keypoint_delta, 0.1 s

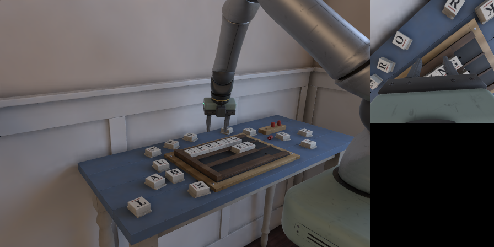R 124 341 985, -2 96 27, 100 0 6, 54. Base. Camera 1212, 0 31 95, 100 -1 0

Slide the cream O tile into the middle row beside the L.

R476506519472491487457492544 B500500500
